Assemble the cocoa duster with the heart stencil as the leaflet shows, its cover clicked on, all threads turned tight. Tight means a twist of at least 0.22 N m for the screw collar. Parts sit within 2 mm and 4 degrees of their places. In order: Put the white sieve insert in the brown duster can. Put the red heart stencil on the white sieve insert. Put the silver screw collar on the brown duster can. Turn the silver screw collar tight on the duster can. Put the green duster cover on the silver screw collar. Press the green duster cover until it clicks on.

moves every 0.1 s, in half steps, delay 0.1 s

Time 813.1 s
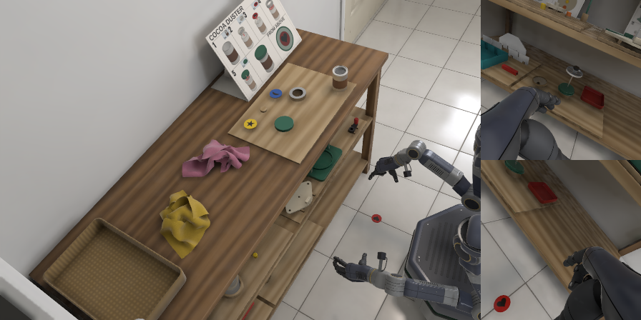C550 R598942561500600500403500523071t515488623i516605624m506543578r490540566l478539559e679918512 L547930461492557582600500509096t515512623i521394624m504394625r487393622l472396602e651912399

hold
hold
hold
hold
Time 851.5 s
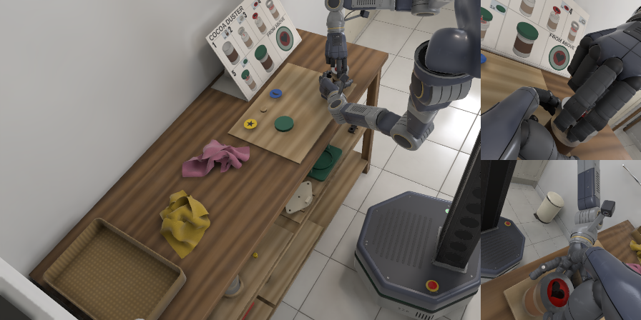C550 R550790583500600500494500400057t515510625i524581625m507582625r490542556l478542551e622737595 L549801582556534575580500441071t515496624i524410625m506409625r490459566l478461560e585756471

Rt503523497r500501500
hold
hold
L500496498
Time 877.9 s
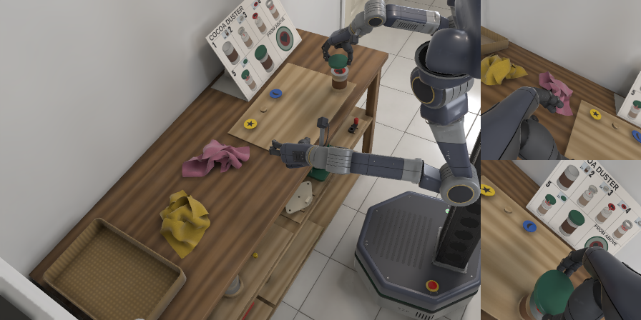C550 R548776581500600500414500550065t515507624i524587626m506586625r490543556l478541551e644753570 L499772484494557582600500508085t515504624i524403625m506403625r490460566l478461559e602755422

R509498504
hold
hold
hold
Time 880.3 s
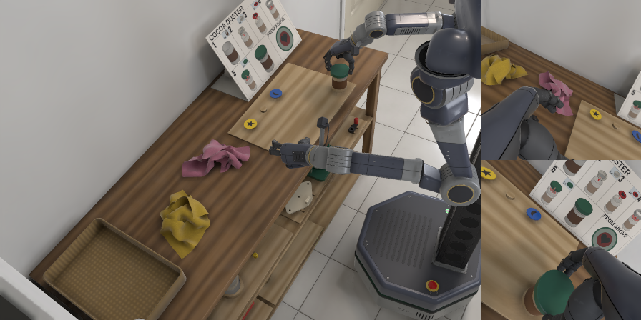C550 R549789583500600500414500550065t515506624i523586626m506586625r490543556l478541551e650749573 L498772484494557582600500508085t515504624i524403625m506403625r490460566l478461559e602755422

R502500498500498500500t500510500i500495500m500494500
R502500498500496500500t500503500i500498500m500498500
R502500498500496500500t500499500i500501500m500501500
R500498498500496500500t500498500i500502500m500502500
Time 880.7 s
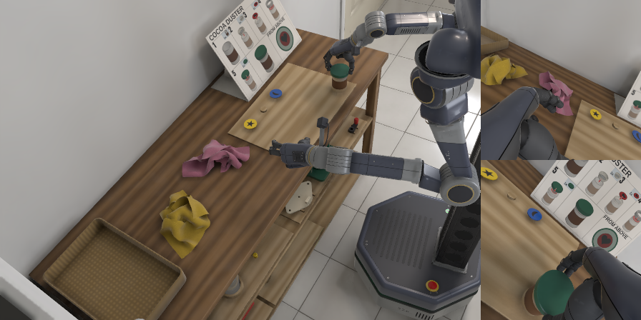C550 R549789583500600500413500549067t515505624i524587625m506587625r490543556l478541551e650749574 L498772484494557582600499508085t515504624i524403625m506403625r490460566l478461559e602755423

R500486498t500497500i500504500m500503500
R502474498t500497500i500504500m500504500
R502480498i500502500r500499501l500499501
Ri500501500r500497503l501498503
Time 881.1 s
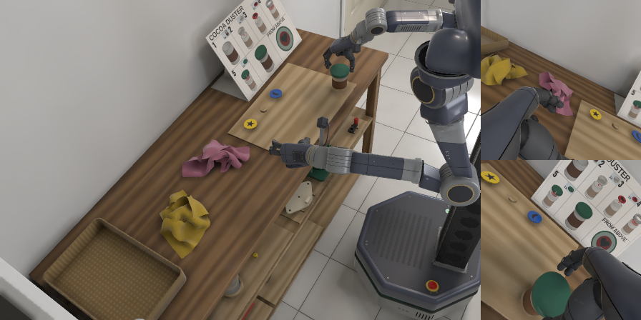C550 R549786582500600500412500548074t515502624i524591626m506591625r490542556l478541551e650749575 L498772484494557582600500508085t515504624i524403625m506403625r490460566l478461559e602755422

Rr500498506l501498505
R502498498
Rt500505500i500496500m500496500r500500507l500500506
Rt500513500i500489500m500488500l500500504
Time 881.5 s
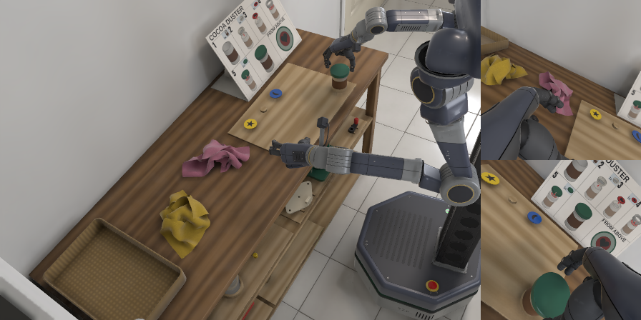C550 R549786582500600500412500548073t515502624i524591626m506591625r490540563l479539557e650749575 L498772484494557582600500508085t515504624i524403625m506403625r490460566l478461559e602755422

R502500500500498500500t500513500i500489500m500488500r500500503
R502500500500496500500t500512500i500489500m500488500
R502498498500496500500t500499500i500499500m500499500
R502498498500496500500t501508499i500495499m500496499r500500499l500500499
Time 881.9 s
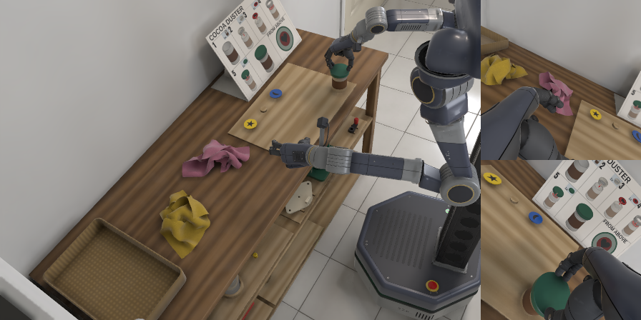C550 R549786582500600500411500546047t515516624i524578626m506577625r490540566l479539560e650748575 L498772484494557582600500508085t515504624i524403625m506403625r490460566l478461559e602755422

R502500498500496500500t500501500i500496500m500496500r500501500l501500500
R502500498500496500500t500504500i500495500r500501500
R502498498500496500500t500504500i500498500m500499500r500500501
R502498498500496500500t501519497i499492499m500493498r500500498l500500498
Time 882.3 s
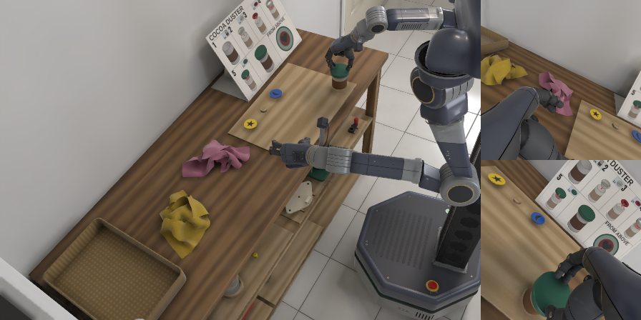C550 R549786582501600500410501543040t515519624i524574625m506573625r490541566l479539559e650748576 L498772484494557582600500508085t515504624i524403625m506403625r490460566l478461559e602755422

R502500498t500503500i500498500m500498500r500499500l499500500
R502504498500498502500t501512497i499492498m500492498r500500498l500500499
R502508500t499492501i500503500m500503501r500500501l500500501
R502504500500500500500
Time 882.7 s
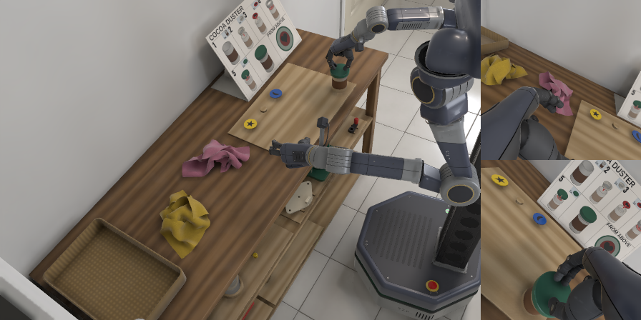C550 R549786582500600500409500542021t516531622i523567624m506567624r490540565l479539559e651747577 L498772484494557582600500508085t515504624i524403625m506403625r490460566l478461559e602755422

Rt499490502
R500502498t500493501i501504501m500503501
Rt500495501i501503501
R502504498t500495501m500502501
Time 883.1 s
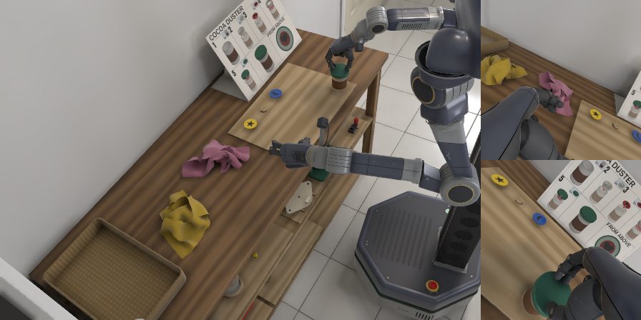C550 R549786582500600500409500542034t515522624i524572625m506572625r490540566l479539559e651747577 L498772484494557582600500508085t515504624i524403625m506403625r490460566l478461559e602755423

R502510498
R502516498
R502520498m500502501
R502524498
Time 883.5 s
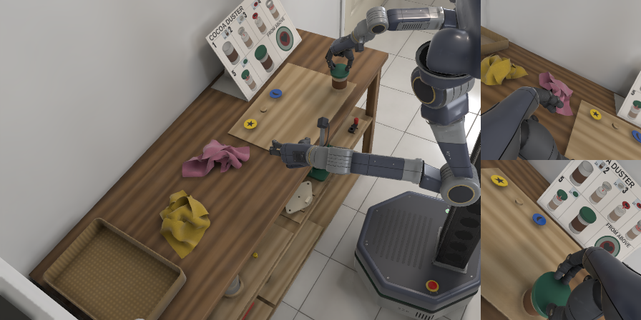C550 R549786582499600500409499542036t515521624i524572625m506572625r490540566l479539559e651747576 L499772484494557582600500508085t515504624i524403625m506403625r490460566l478461559e602755423

R502528498
R502530498i500503501
Rm500503501
Rt501497501
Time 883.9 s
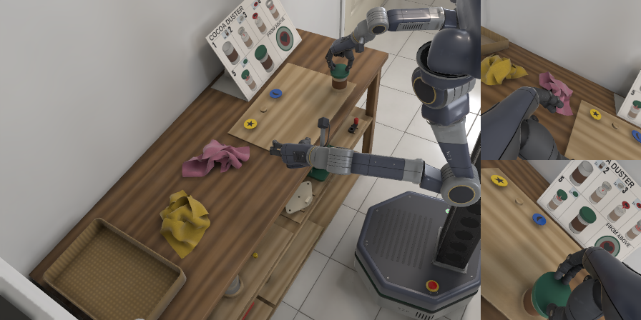C550 R549787582499600500409499542036t514521624i523572625m506572625r490540566l479539559e651747576 L499772484494557582600500508085t515504624i524403625m506403625r490460566l478461559e602755423

Ri501503501
Rm501502501
R502528500t502492501i501508500m501507501
R502512500t502481500i501518499m501518500
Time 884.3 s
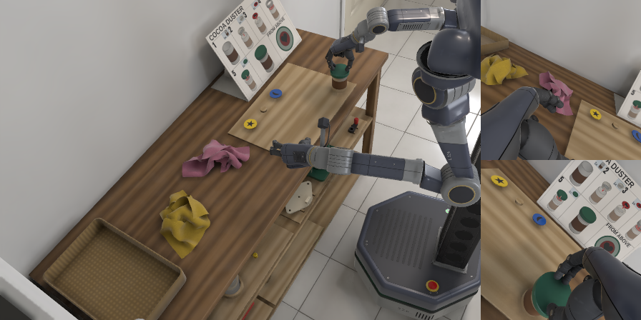C550 R549787582499600500409499542036t514521624i524572626m506572625r490540566l479539559e651747576 L499772484494557582600500508085t515504624i524403625m506403625r490460566l478461559e602755422

R502492500t502469498i501530498m501529499
R506462501t502465497i500531497m501532498
R513432505t499488499i499510500m500515499
R531420508t499503501i499496501m499499500
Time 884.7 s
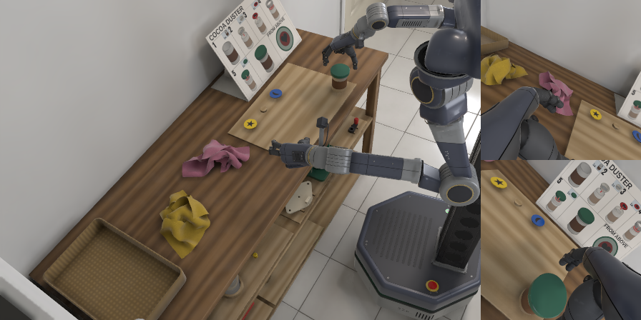C550 R550781583500600499409500542096t517489623i524605623m507604624r490540566l479539559e651747577 L498772484494557582600499508085t515504624i524403625m506403625r490460566l478461559e602755423

R546422513t499508502m499492502
R554430518i500496501m499493501
R553442520
R546454517m500499500
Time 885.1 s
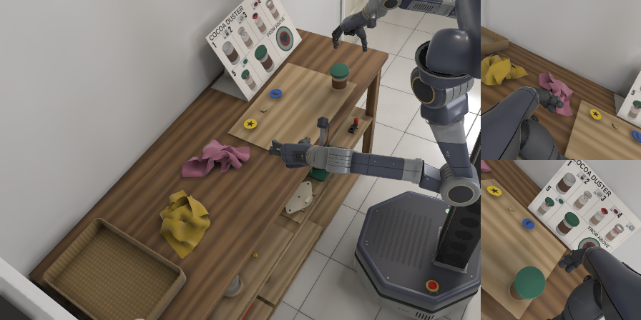C550 R561764587500600500409500542086t515496625i524597626m506597625r490540566l479539559e658741581 L499772484494557582600500508085t515504624i524403625m506403625r490460566l478461559e602755422

R534466512
R519482506
hold
hold
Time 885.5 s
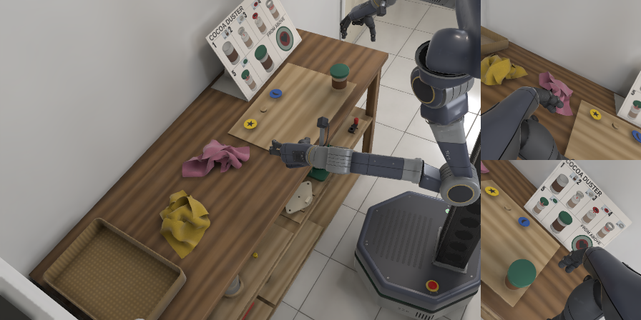C550 R566759589500600500409500542086t515496625i524597626m506597625r490540566l479539559e662739581 L499772484494557582600500508085t515504624i524403625m506403625r490460566l478461559e602755423

hold
R487516494t500502500m500499500
R470534486t500507501i500497500m500496500r500500499l500500499
R457550482t500501500i500499500m500499500r499500500l501500500
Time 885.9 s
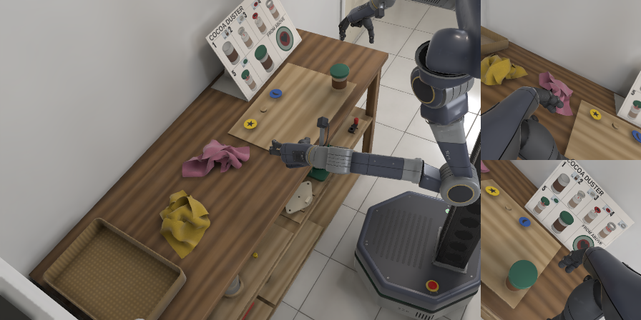C550 R563762588500600500409500542084t515498625i524597626m506597625r490540566l479539559e661739581 L499772484494557582600500508085t515504624i524403625m506403625r490460566l478461559e602755423

R449560478t500505500i500497500m500497500r500500499l500500499
R449566478t500497499i500501500m500501500r500500501l500500501
R453568481
R468566486
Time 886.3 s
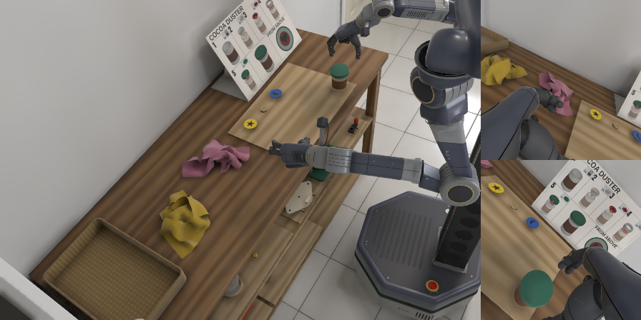C550 R551777583501600499409501542081t515499624i524596626m506595625r490540566l479539560e651746578 L498772484494557582600499508085t515504624i524403625m506403625r490460566l478461559e602755423

R485562491
R498550498
R502534498
R502516500
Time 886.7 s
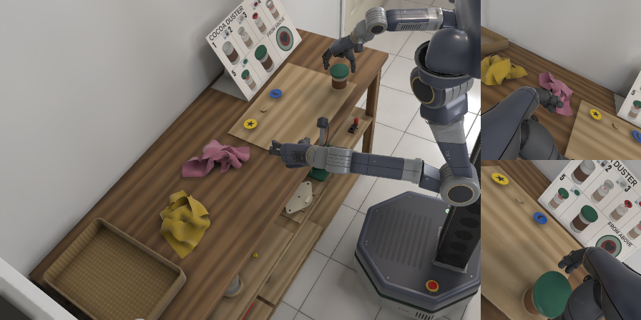C550 R549789582500600500409500542083t515498624i524596626m506595625r490540566l479539560e651748576 L499772484494557582600500508085t515504624i524403625m506403625r490460566l478461559e602755422

hold
R500500498
hold
Rt500505500i500497500m500496500
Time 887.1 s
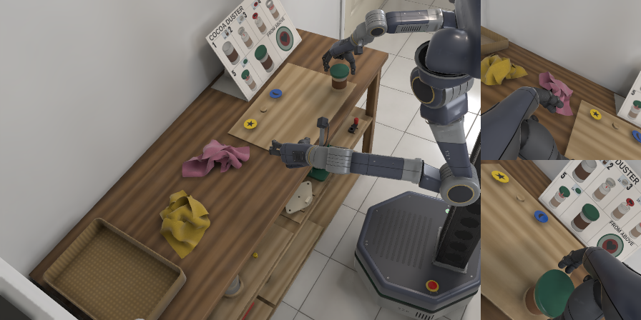C550 R549789582500600500409500542083t515498624i524596626m506595625r490540566l479539560e651748575 L498772484494557582600500508085t515504624i524403625m506403625r490460566l478461559e602755422

Rt500512500i500489500m500489500
Rt500507500
Rt500505500i500497500m500495500
Rm500499500
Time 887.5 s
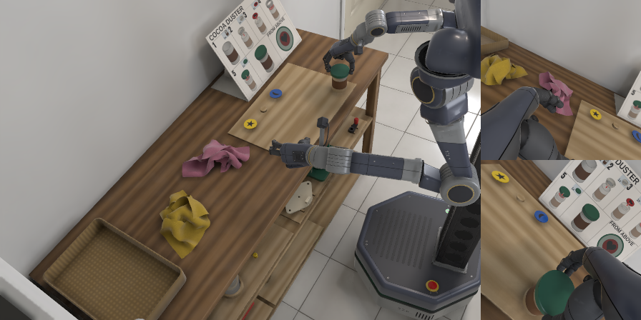C550 R549789582500600500409500542067t515505624i524587626m506587626r490540566l479539560e651748575 L498772484494557582600500508085t515504624i524403625m506403625r490460566l478461559e602755422

Rt500508500i500499500m500498499r500500498l500500499
Rt500513500i500495500m500495499r500500497l501500497
Rt500514500m500493499r500500497
R502498500t500514500i499494500m500492500r500500497l501501497
